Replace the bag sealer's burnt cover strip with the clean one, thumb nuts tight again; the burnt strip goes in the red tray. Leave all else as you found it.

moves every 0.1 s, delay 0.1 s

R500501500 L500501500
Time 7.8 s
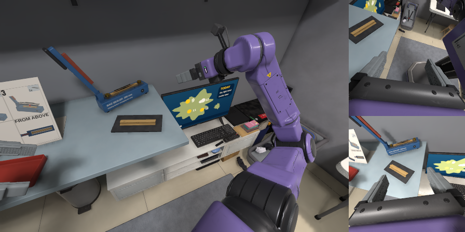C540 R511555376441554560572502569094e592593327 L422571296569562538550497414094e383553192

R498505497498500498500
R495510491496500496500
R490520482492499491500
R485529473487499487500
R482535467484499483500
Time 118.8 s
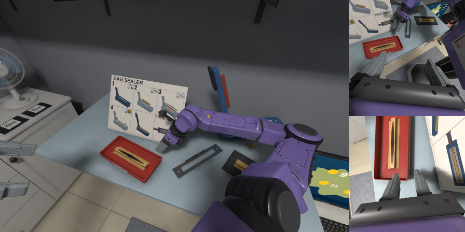C540 R486630355445584504531516594036e595590325 L422570296569562538550497414094e383553192

R581510492500501497500e517550415
R582511490501503497500e504547415
R581512489501506497500e493542417
R580512487501508497500e486534421
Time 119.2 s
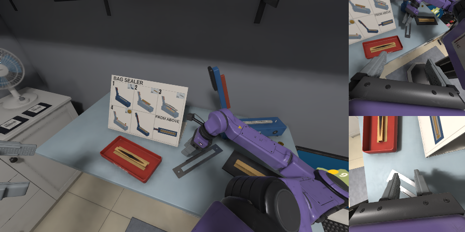C540 R513633353446584504532516594036e603608295 L422570296569562538550497414094e383553192

R580512486501509497500e480526427
R580512484502510496500e478518434
R580512483503512496500e475513439
R579512481504513496500e472510446
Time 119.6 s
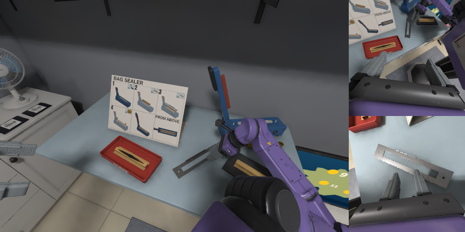C540 R541636348448585512541513590036e597619268 L422571296569562538550497414094e383553193

R578511480504514496500e474504451
R573510479505514495500e476500458
R564509481504513495500e478502469
R553508484504511495500e481503478
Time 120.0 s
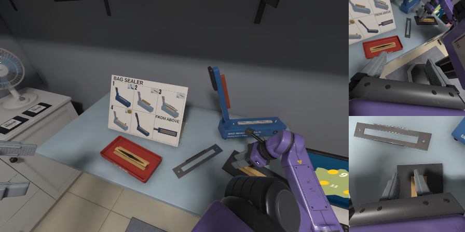C540 R567639342454585524555506583036e587621250 L422571296569562538550497414094e383553193

R538506488503508497500
R526505493502505497500
R514503496
hold
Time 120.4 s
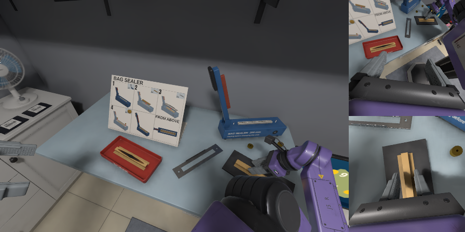C540 R582641338460586533564500577036e581622243 L422571296569562538550497414094e383553193

hold
hold
hold
R500503499500501500500
R499505498
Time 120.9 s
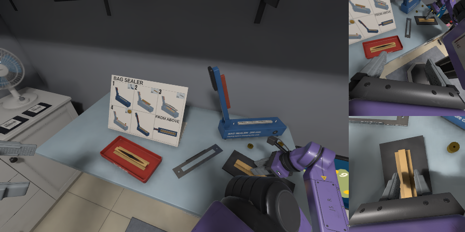C540 R583641337461586533564499577036e581622243 L422571296569562538550497414094e383553192

R499507497
R498507497
R499508498
R499508499
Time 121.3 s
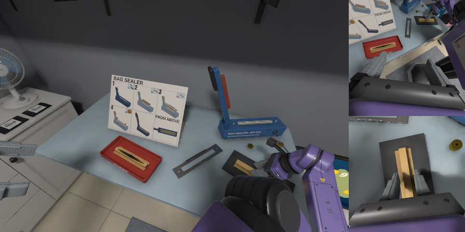C540 R583643336462586533565499576036e580623242 L422571296569562538550497414094e383553192

R500508499
R500508499
hold
R500504500
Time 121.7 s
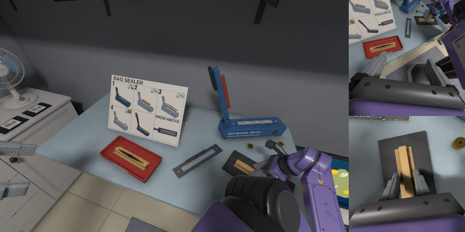C540 R583646336462586533565499576036e579623241 L422571296569562538550497414094e383553192

hold
R500502500499501500473
hold
hold
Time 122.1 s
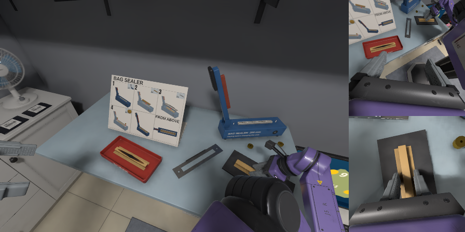C540 R583646336462586533565500576020e578623241 L422571296569562538550497414094e383553192

hold
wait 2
R500491501500499500500
R501481504500498500500
R502473514500494500500
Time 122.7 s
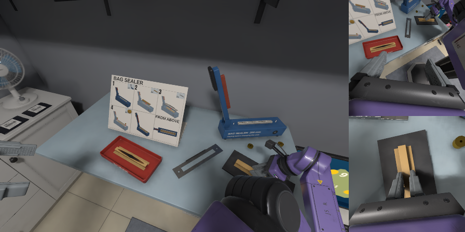C540 R583645336462586533565500576018e579623241 L422571296569562538550497414094e383553192

R503472526500488500500
R505475543500481500500e547486556
R509479557500475500500e549481572
R515481565500470500500e545476585
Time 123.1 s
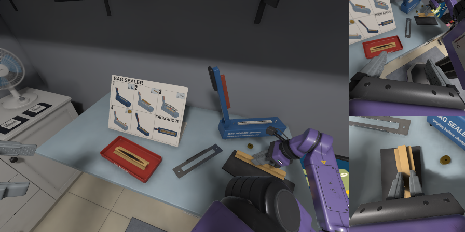C540 R584635346457586526553500585018e590619252 L422571296569562538550497414094e383553193

R522482566501468500500e538465587
R530481561501469500500e529458583
R535482555501471500500e519453577
R534485545501475499500e510456566
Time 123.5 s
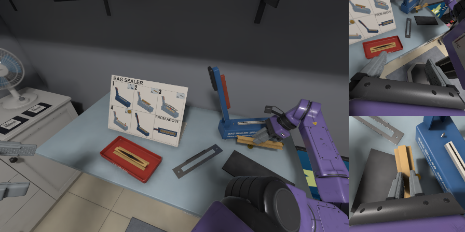C540 R592628368450586508518501598018e604609281 L422571296569562538551497414094e383553192

R530488536501480499500
R523492525501485499500
R516495517501490499500
R509498508
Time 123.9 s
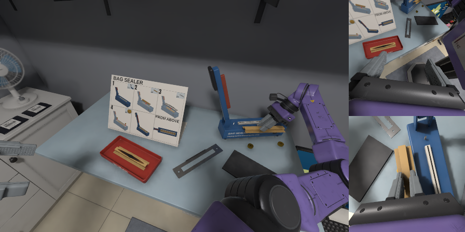C540 R601623380449586497494500600018e606594301 L422570296569562538551497414094e383553192

hold
R502501500500500500500
hold
hold
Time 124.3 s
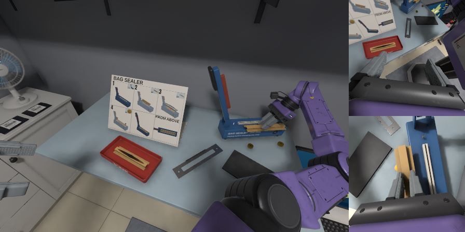C540 R603623382449586496491500600018e606591305 L422570296569562538550497414094e383553192

hold
R498501508
R496501516
R492501528500500499500e487499530
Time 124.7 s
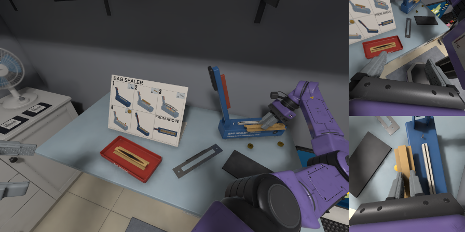C540 R602623383449586496491500600018e606591305 L422570296569562538550497414094e383553193

R491502535
R491504534
R494507527
R496510516501501499500
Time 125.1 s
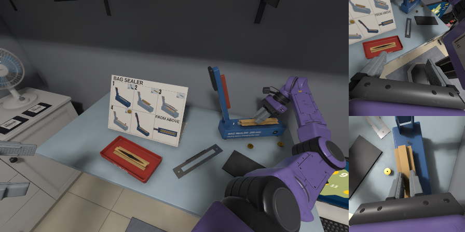C540 R600624393450586495491501600018e601589316 L422571296569562538551497414094e383553192

R498511508
hold
R500505500
hold
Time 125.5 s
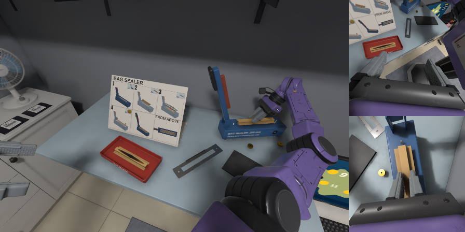C540 R599627397450587496492500600018e598589320 L422571296569562538550497414094e383553192

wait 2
R500501500
R500503500
R500505500
R500506500
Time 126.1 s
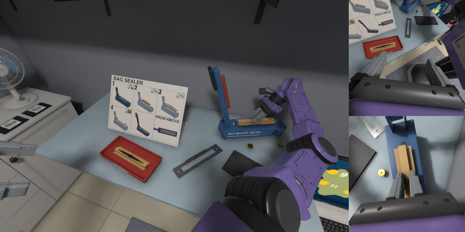C540 R599627397450587496492500600018e598590320 L422571296569562538550497414094e383553192

R500507500
R500507500
R500507500
R500506500
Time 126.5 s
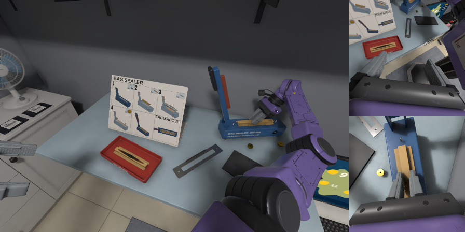C540 R599629397450587496492500600018e598590320 L422571296569562538550497414094e383553192

R500506500
hold
hold
R500501500
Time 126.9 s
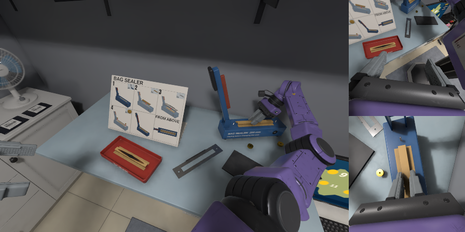C540 R599630397450586496492500600018e598591320 L422571296569562538550497414094e383553193

hold
hold
R500501500500500500500
hold
hold
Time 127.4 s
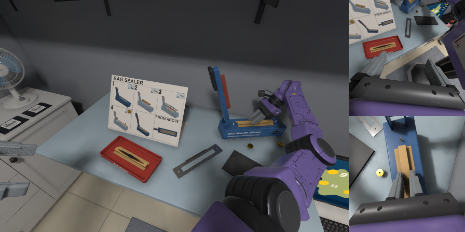C540 R599630397450586496492500600018e598591320 L422571296569562538550497414094e383553192

R500501500500500500518
hold
hold
R500501500
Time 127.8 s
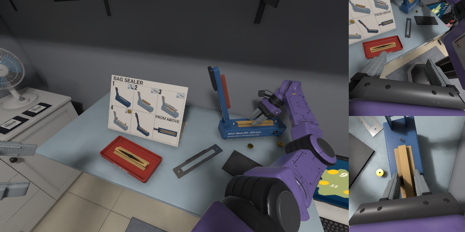C540 R599630397450586496492500600036e598591320 L422571296569562538550497414094e383553192

R500496500
R500486500
R496478497500499500500
R489474491500498500500
R478480482499495501500
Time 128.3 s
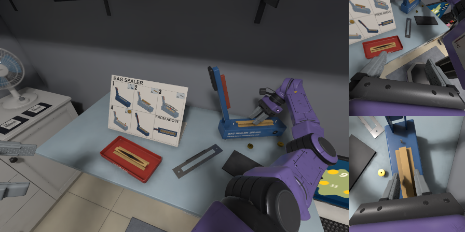C540 R599626396450586496492500600036e598590320 L422571296569562538550497414094e383553192

R467490471499493501500
R456500462499491502500
R447506455499489503500
R442510452499488504504
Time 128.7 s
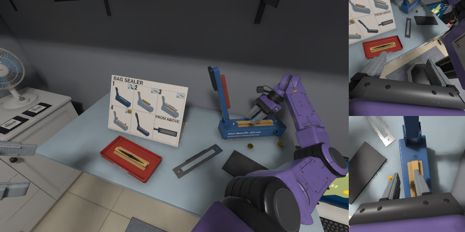C540 R589621388450586492485500599036e602594312 L422571296569562538550497414094e383553192

R438513452499487504500
R436517455499487504505
R435520458498487504500
R434524463498487504509
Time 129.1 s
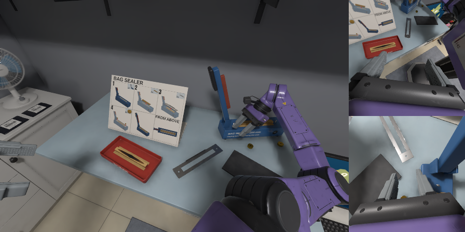C540 R569625372449585485471499596045e603605301 L422571296569562538550497414094e383553193

R434527467498487504500
R434530471498488503509
R436530473498488503500
R441528476499490503507
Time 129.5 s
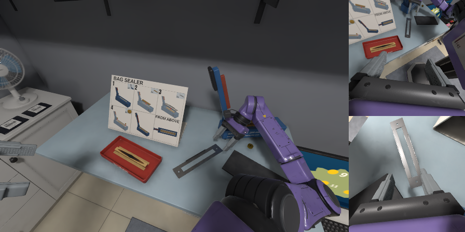C540 R547633360449583476457500590063e598615297 L422571296569562538550497414094e383553193

R450524480499491503500
R461519484500493502500
R472514489499495502500
R482509493
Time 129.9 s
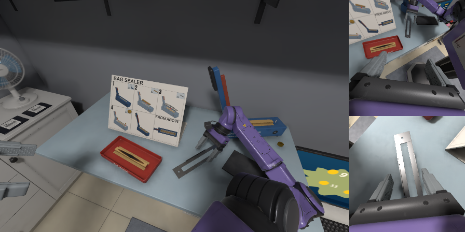C540 R529642353450581469447501585070e593622298 L422571296569562538550497414094e383553192

R491505497500499501500
hold
hold
hold
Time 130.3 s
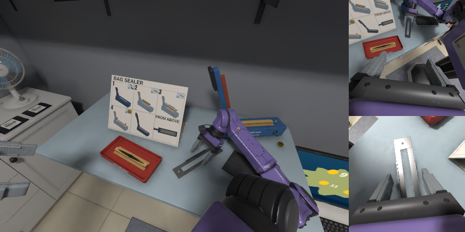C540 R524644351450580467445500584070e591624298 L422571296569562538550497414094e383553192

R500502500
R499505500
R499507499
R499508499500499501500
R499507499
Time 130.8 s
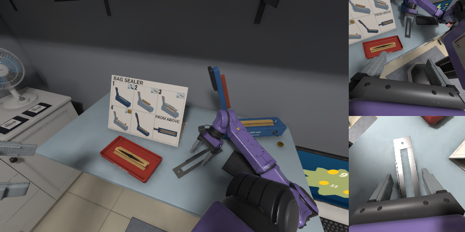C540 R524645351450580467445500584070e591624298 L422571296569562538550497414094e383553192

R499507500
R499507500
R500508500
R500507500
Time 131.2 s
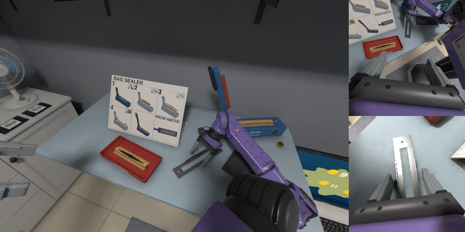C540 R524647351450580467444499583070e590625297 L422571296569562538550497414094e383553192

hold
hold
hold
R500501500500500500471
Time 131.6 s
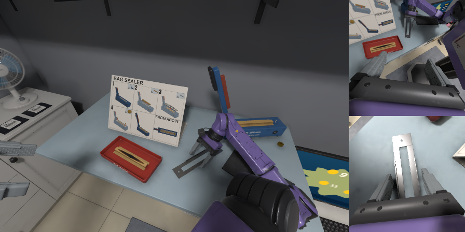C540 R524648351450580467444499583070e590625297 L422571296569562538550497414094e383553193

hold
hold
hold
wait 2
R501490500
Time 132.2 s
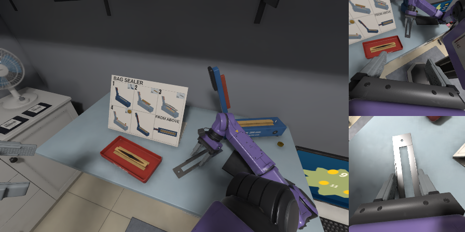C540 R524648351450580467444500583052e590625297 L422571296569562538550497414094e383553192

R503479500500501500500
R513469501500501499500
R526466503500502497500
R545465506500503496500
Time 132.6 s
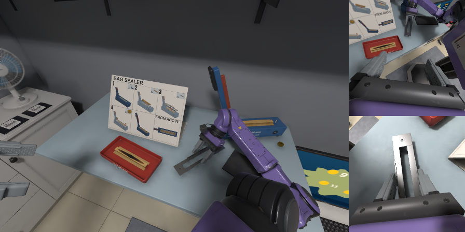C540 R526641351450580468445500584052e592623298 L422571296569562538550497414094e383553192

R559465509501505495500
R568466513501506494500
R571468517501507494500
R572471521501510496500
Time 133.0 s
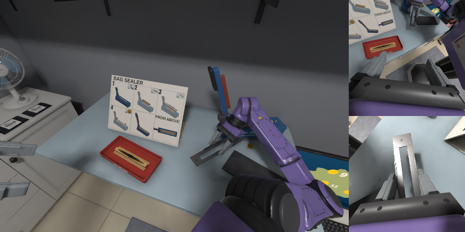C540 R546629354453583471451502587052e599613296 L422571296569562538550497414094e383553192

R573476525502515499500
R574481527503520502500
R575486527504524504500
R576490528505527505500
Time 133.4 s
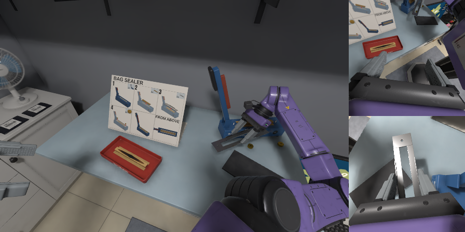C540 R571621363449584482467500594052e605603294 L422571296569562538550497414094e383553192

R575493530505529506500
R570495534505527506500
R561497537504523505500
R543499543502513503500
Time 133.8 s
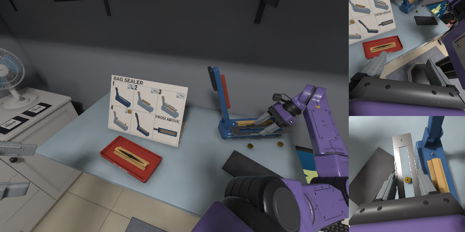C540 R596618374440580504499494600052e606602294 L422571296569562538550497414094e383553192

R525501547499504501500
R504502548496493499500
R492504544494488498500
R487511533495488497500
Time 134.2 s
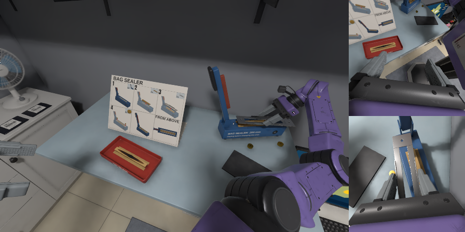C540 R603618389438578504502496600052e603593309 L422571296569562538551497414094e383553192

R490518521497492498500
R496522509499496498500
R500520503
R501514500
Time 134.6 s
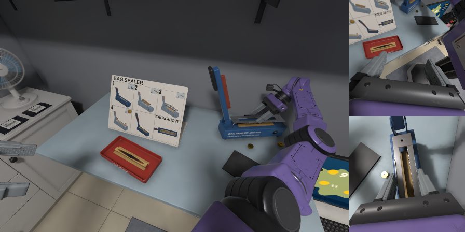C540 R600623396440580495492500600052e597585323 L422571296569562538551497414094e383553192

hold
hold
hold
hold
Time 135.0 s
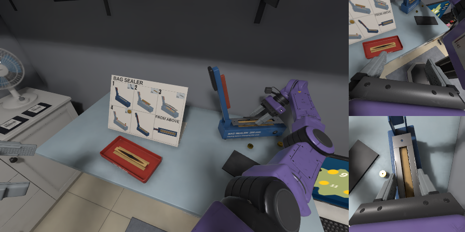C540 R600626396440580495492500600052e596586324 L422571296569562538550497414094e383553192

hold
R500502500500499500500
R500505500
R499506500
R500507500500499500500
R500507500
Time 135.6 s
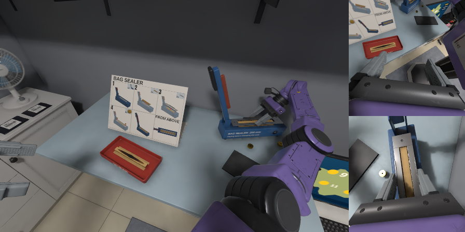C540 R600627397440580495491500600052e596586324 L422571296569562538550497414094e383553192

R500507500
R500507500
R500507500
hold
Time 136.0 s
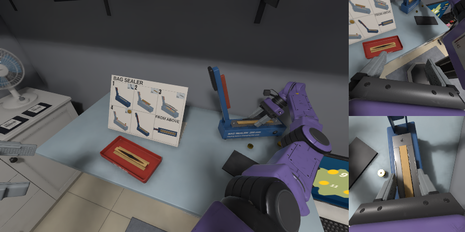C540 R600629397440580494490500600052e595587325 L422571296569562538550497414094e383553192

R500500500
hold
hold
hold
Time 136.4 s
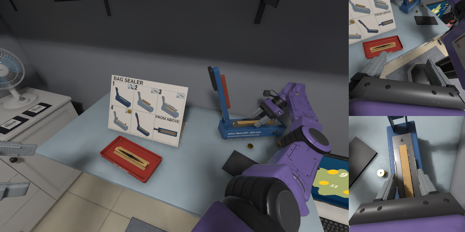C540 R600630397440580494490500600052e595587325 L422571296569562538550497414094e383553192

hold
hold
R500501500500500500518
hold
